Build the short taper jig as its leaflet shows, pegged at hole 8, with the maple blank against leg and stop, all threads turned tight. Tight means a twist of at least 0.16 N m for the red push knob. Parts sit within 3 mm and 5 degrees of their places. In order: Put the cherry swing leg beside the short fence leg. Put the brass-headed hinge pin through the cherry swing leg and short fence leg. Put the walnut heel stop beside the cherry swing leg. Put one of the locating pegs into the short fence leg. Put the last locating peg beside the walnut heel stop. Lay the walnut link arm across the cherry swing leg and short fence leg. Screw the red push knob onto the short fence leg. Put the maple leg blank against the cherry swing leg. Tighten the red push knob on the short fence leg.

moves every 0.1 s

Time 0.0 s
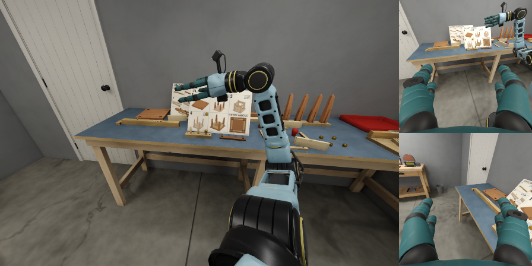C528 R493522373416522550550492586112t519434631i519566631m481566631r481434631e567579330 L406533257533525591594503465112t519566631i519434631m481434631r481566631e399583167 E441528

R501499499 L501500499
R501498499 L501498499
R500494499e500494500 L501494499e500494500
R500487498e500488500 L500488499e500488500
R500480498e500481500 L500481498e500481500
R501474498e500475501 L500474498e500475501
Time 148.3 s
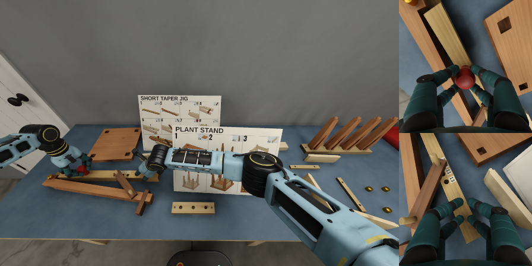C545 R438638329448582525544500590005t519489631i519510631m481511631r481489631e539581293 L370634330500600500548500588019t518517631i519482631m481486631r481514631e374558256 E500545

Lm500505500r500496500
Lm500501500r500495500
Lm500499500r500495500
Lr500494499
Li500499500r500494499
Rm500502501r500491503 Lr500493499
Lt500498499i500503499m500505498r500495498
Lt500494498i500509497m500511496r500490495
Lt500491497i500514496m500516494r500485493
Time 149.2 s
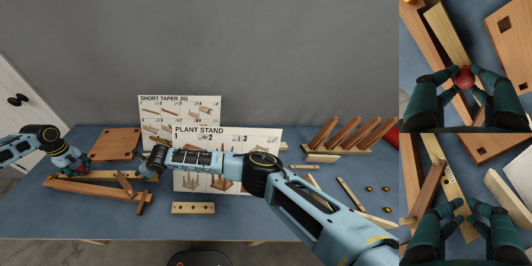C545 R438638329448582525544500590005t519489631i519510631m481511631r481489631e539581293 L370634330500600500548500588017t519516630i519482630m481488630r481509631e374558256 E500545

Lt500491497i500513496r500485493
L499499500500503501500t500491497i500513496m500511495r500486493
L499499500500520501500m500509496
L499499500500542500500
Rr500490503 L499499500500560500500i500513495
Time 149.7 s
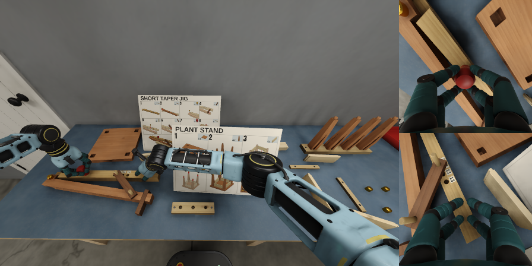C545 R438638329448582525544500590005t519489631i519510631m481511631r481489631e539581293 L370634329500600500568500574016t519515630i519483630m481491630r481507631e374558256 E500545

L499499500500569500500
L499499500500573500500
L500499501500575500500e500498502
L500499501500575500500
L500498501500575500500
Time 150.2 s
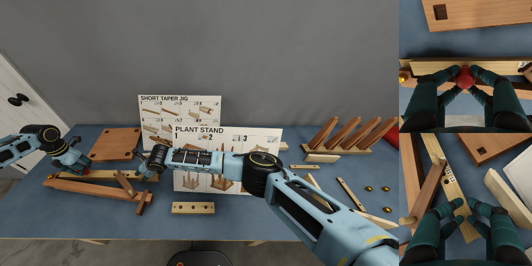C545 R438638330448582526544500590005t519489631i519510631m481511631r481489631e539581293 L370634330499600500599500485016t519515630i519483630m481491630r481507631e374558256 E500545

L501498501500575500500
Rm500503501 L501498501500575500500
L502498501500575500500
L502498501500575500500
L503498501499576500500
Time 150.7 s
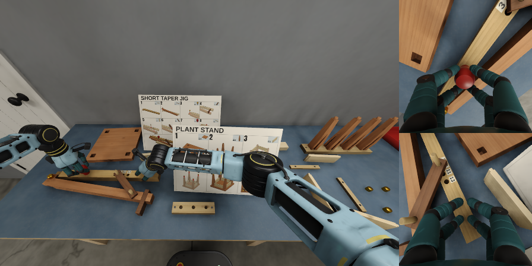C545 R439638329449582525544500590005t519489631i519510631m481511631r481489631e540581293 L370634329499600500541500409015t519514630i519482630m481491630r481507631e374558256 E500545

L503498501499576500500
L503498501499576500500e501499503
L504498500500575499500
L504498500500575500500i501515494m501509496
L504498500500575500500
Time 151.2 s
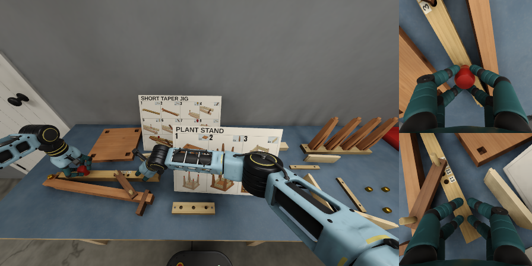C545 R439639329449582525544500590005t519489631i519510631m481511631r481489631e540581293 L370635330500600500445500416015t519514630i519483630m481491630r481507631e375558256 E500545

L504498499500575500500
L504498499499575500500
L504498499499575500500e500497503
L504498500500576500500t499492497i501514495m501508497r501488494
Rm500503502 L503498500500576500500
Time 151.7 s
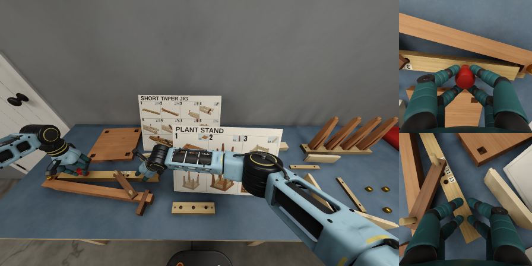C545 R439638329449582525544500590005t519489631i519510631m481511631r481489631e540581293 L370634330500600500400500501015t519515630i519483630m481491630r481507631e374558256 E500545

L503498500500575500500
L502498499500575500500
Rm500504502 L502498499500575500500
L501498499500575500500
L501498500500572500500
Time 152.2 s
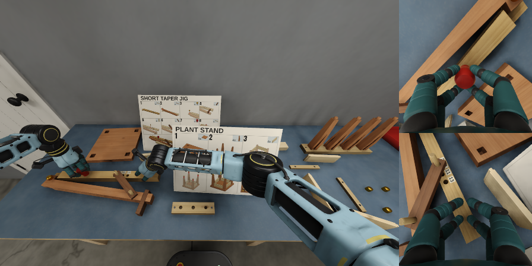C545 R439638329448582525544500590005t519489631i519510631m481510631r481488631e539581293 L370634329500600500447500585015t519515630i519483630m481491630r481507631e374558256 E500545

L500498500500554500500
Rm500505502 L500498500500533500500
hold
Rr500492503
hold
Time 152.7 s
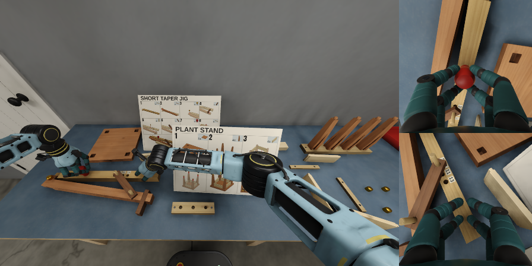C545 R438638329448582525544500590005t519489631i519510631m481510631r481488631e539581293 L370634330500600500483500599015t519515630i519483630m481491630r481507631e374558256 E500545

hold
Rm500506502 Lt499493498i501512496m501506498r501490496
Lt500497499i500504498m500502499r500496498
Lt500501500i500499500m500499500r500501500
Lt500503500i500497500m500497500r500503500
Lt500504500i500497500m500497500r500504500
Rm500506502
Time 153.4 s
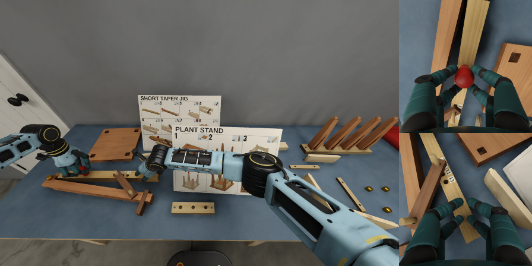C545 R438638329448582525544500590005t519489631i519510631m481510631r481488631e539581293 L370634330500600500484500599023t519518631i519479631m481488631r481510631e374558256 E500545

hold
Rr500492504 Lt500499500
Rm500507502 L500499499500497500500t500498500i500502500
L500500499500479500500i500504500m500499499
L500500500500458500500
Rr500491503 L500500500500440500500m500500499
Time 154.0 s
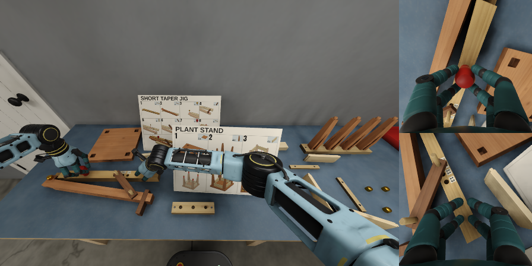C545 R438638329448582525544500590005t519489631i519510631m481512631r481490632e539581293 L370634330500600500467500594020t519517631i519481631m481485630r481512631e374558256 E500545

Rm500505501 L500500500500431500500i500502500e500498502
L500499500500427500500m500501500
Rm500504501 L500499500500426500500i500502499r500499499
L501499500500426500500
L501500499500426500500i500502499
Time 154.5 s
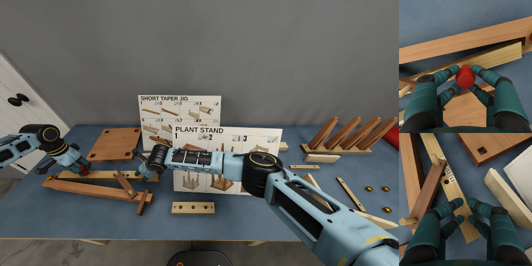C545 R438638329448582525544500590005t519489631i519510631m481513631r481490631e539581293 L370634330500600500404500527019t519518631i519482630m481486630r481512631e374558256 E500545

Rm500502501 L501500499500426500500
Rr500490502 L501500499500425500500
L501500499500425500500t499499499
Rm500502502 L501500499500425500500t499498499e500498502
Rm500502502 L502500499500426500500i500501500
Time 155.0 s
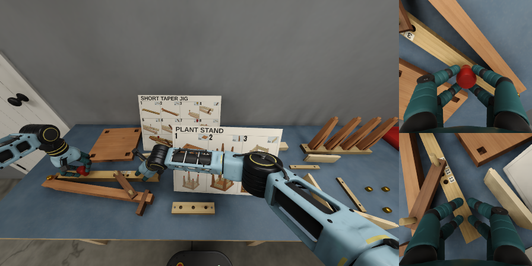C545 R439638329449582525544500590005t519489631i519510631m481512631r481488631e539581293 L370634330500600500425500434019t519518630i519483630m481486630r481512630e374558256 E500545

Rr500492503 L502499499500426500500r500498500
L502499499500426500500
L503499500500425500500t500497499
Rr500493503 L503500500501425500500
L503500501501426500500
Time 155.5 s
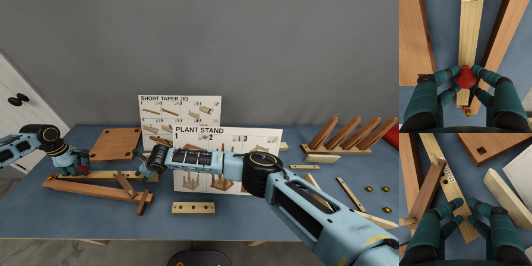C545 R439638330449582526544500590005t519489631i519510631m481511631r481488631e540581293 L370634329499600499516499401018t519517630i519483630m481486630r481512631e374558256 E500545

L503500501501426500500
L503500501501426500500m500501500
Rm500502501 L503500501501425500500t501498500e500499502
L502500502501426500500
Rr500493503 L502499502501426500500i500501500
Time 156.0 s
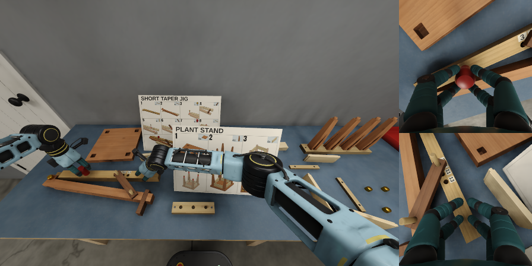C545 R439639330449582526544500590005t519489631i519510631m481512631r481488631e539581294 L370634330499600500592500460017t519516630i519482630m481485631r481511631e374558257 E500545

Rm500501501 L501500501501426500500m500502500
L501500501501425500500t499500500
Rr500493502 L501500501500425500500
L501500501500425500500t500501500
Rr500494502 L500500501500428500500m500503499e500498502
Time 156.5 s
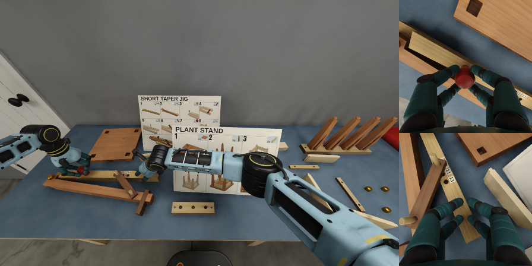C545 R438639330448582525544500590005t519489631i519510631m481511631r481488631e539581293 L370634330500600500583500556018t519516630i519482631m481486631r481511631e374559256 E500545

L500500500500446500500
L500500500500467500500
Li500502499
Rm500501500r500495502 Lt499502500i500500501m500501500r500496500
Lt499502501i500499501m500499501
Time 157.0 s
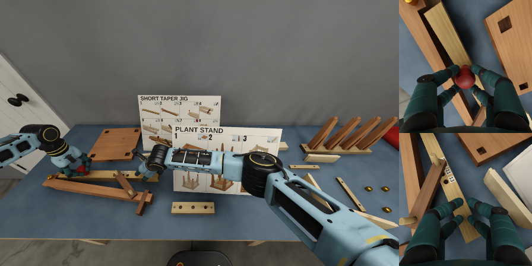C545 R438638330448582525544500590005t519489631i519510631m481511631r481488631e539581293 L370634330500600500548500588019t519517630i519482631m481486631r481511631e374558257 E500545

Lm500499500
Lr500495500
Rr500495502 Lt500501500r500495500
Lt500497499i500505498m500504499r500496498
Lt500493498i500511496m500510497r500491495
Lt500490497i500516494m500515494r500486492
Rm500500501 L499500500500503501500i500516494r500485492
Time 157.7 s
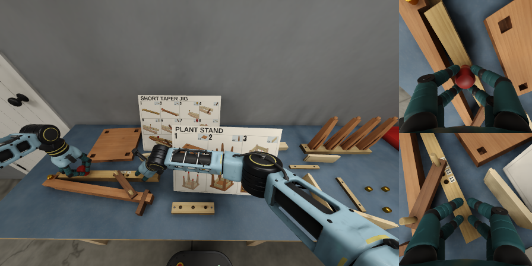C545 R438638329448582525544500590005t519489631i519510631m481512631r481488631e539581293 L370634330500600500547500588016t519516630i519483631m481490630r481508631e374558256 E500545

Rr500496502 L499499500500521501500t500492497r500485493
L499499500500542500500m500509496r500486494
L499499500500560500500
L499499501500570500500
Rm500499500 L499499501500574500500
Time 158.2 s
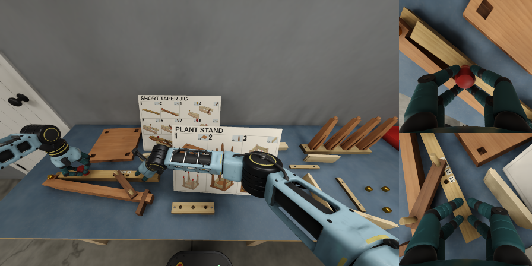C545 R438638330449582525544500590005t519489631i519510631m481512631r481488631e539581293 L370634330500600499585501553016t519515630i519483631m481491629r481507631e374558257 E500545

L500499501500575500500
L500499501500575499500
L501499501500575499500
L501499501500576500500e500498501
L501499501500576500500
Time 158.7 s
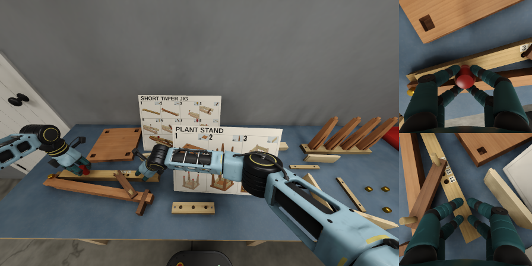C545 R439638330449582525544500590005t519489631i519510631m481512631r481488631e539581293 L370634330500600500591500458016t519515630i519483631m481491629r481506631e374558256 E500545

Rr500497501 L502499501500576500500
L502499501500576499500
L503499500500576499500
L503499500500576500500
Rm500499500 L504499500500575500500
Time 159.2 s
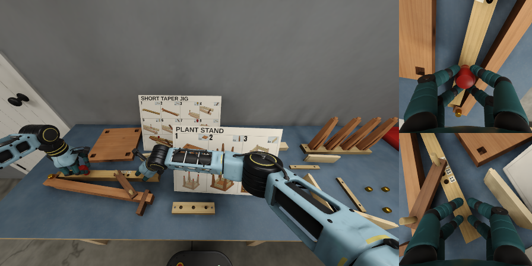C545 R439638329449582525544500590005t519489631i519510631m481511631r481488631e540581293 L370634330500600500513500401015t519515630i519483631m481491629r481506631e374558256 E500545

L504499500499575500500
L504498500499576500500e500497503
Rr500498502 L504499499499576500500
L504498499500576500500
L504498499500576500500
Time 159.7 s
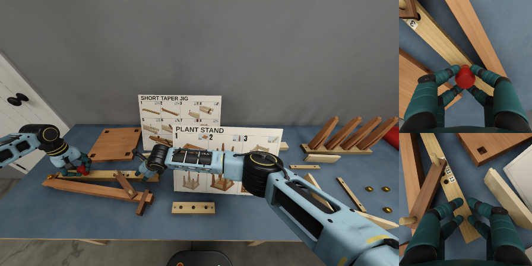C545 R439638329449582525544500590005t519489631i519510631m481511631r481488631e540581293 L370634330500600500424500435015t519515630i519483631m481491629r481507631e374557256 E500545

Rm500498500 L504499499499576500500
L503499499499576500500
L503499499499575500500
L502498499500575500500i501516494m501508497
L502498499500575500500
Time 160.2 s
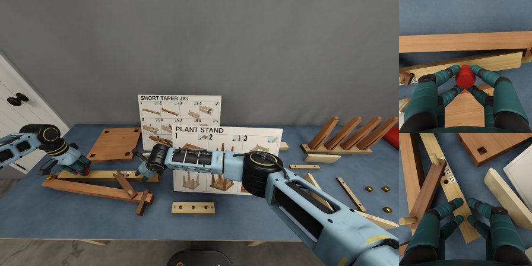C545 R439638329448582525544500590005t519489631i519510631m481511631r481488631e540581293 L370634330500600500404500529016t519516630i519484631m481491629r481507631e374558256 E500545

L501498499500576500500
Rr500498501 L501498499500576500500e500498502
L500498499500573500500
Rr500499501 L500498499500554500500
L500498499500532500500
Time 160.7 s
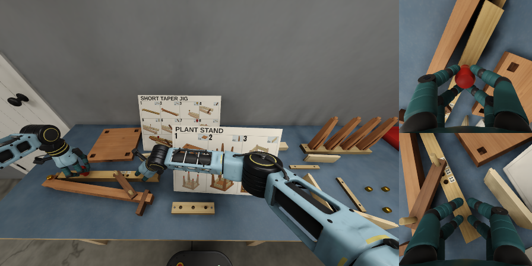C545 R438638329448582525544500590005t519489631i519510631m481511631r481488631e539581293 L370634330500600500470500595016t519515630i519483631m481491630r481507631e374558256 E500545

hold
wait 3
Lt499494498i501513495m501506497r501490495
Lt500498499i500505498m500502499r500496498
Rr500500501 Lt500501500i500499500m500499500r500501500
Lt500503500i500497500m500497500r500503500
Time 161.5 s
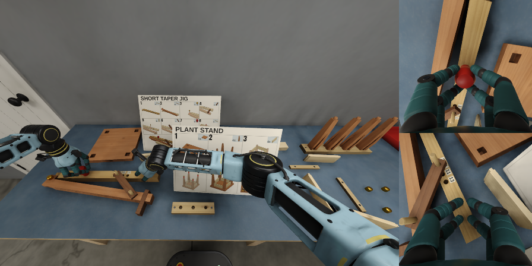C545 R438638329448582525544500590005t519489631i519510631m481511631r481488631e539581293 L370634330500600500483500598018t519516630i519482631m481490630r481508631e374558256 E500545

L499499500t500503500i500497500m500497500r500503500
hold
L499500500500497500500
L500500499500480500500t500498500
L500500499500458500500t500497500
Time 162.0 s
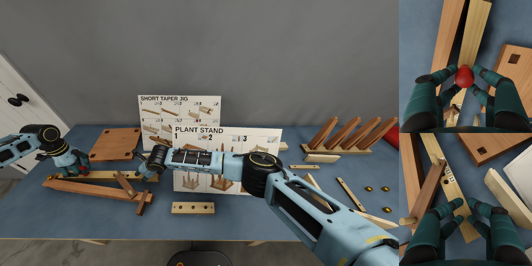C545 R438638329448582525544500590005t519489631i519510631m481511631r481489631e539581293 L370634330500600500478500598023t519519630i519479631m481487630r481510631e374558256 E500545

L500500499500440500500
L500500499500430500500i500501500
L500500500500427500500i500502500
Rm500498499 L500500499500426500500
L500500499500426500500r500500499
